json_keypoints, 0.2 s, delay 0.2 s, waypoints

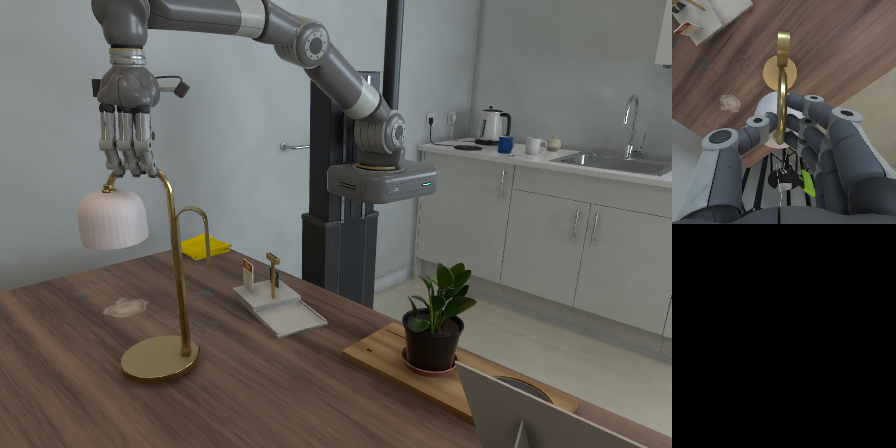R 143 -708 434, 0 0 -100, 79 -62 0, 4, tips 0 -19 175, 30 11 177, 0 9 177, -30 11 178. Base. Camera 1103 -1027 616, -73 61 -29, 64 77 3
{"arm": {"points": [143.4, -708.4, 554.2, 133.8, -700.8, 434.2, 153.0, -715.8, 434.2], "thumb": [0.0, -18.7, 174.7], "index": [30.3, 10.8, 177.4], "middle": [0.0, 9.0, 177.3], "ring": [-30.3, 10.5, 178.0]}, "base": [0.0, 0.0, 0.000]}

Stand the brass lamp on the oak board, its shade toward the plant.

{"arm": {"points": [158.3, -700.6, 572.4, 149.7, -694.5, 452.4, 165.5, -706.8, 452.4], "thumb": [0.0, 4.9, 163.3], "index": [30.3, -2.7, 171.8], "middle": [0.0, -3.7, 171.9], "ring": [-30.3, -4.2, 172.1]}, "base": [0.0, 0.0, 0.001]}
